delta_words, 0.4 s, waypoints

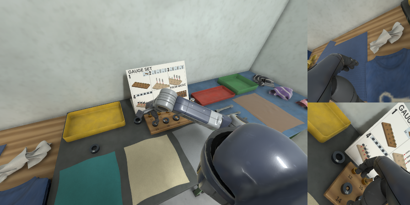R -2 483 427, 10 99 5, -48 0 88, 61, tips 15 9 124, 23 85 125, 6 85 125, -10 40 66, -21 39 59. L -556 377 -51, 0 100 0, 72 0 -69, 96, tips 15 12 123, 21 -106 124, 4 -106 125, -13 -107 122, -28 -104 102. Base. Head -34 41. Camera 600, 0 66 75, 100 0 0

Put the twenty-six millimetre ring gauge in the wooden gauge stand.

R left 147 down 4 near 60 tipnear 2 ccw 7 tipleft 3 open 1t500500500i500500500m500500500r500500500l500500500 L right 0 B500500500
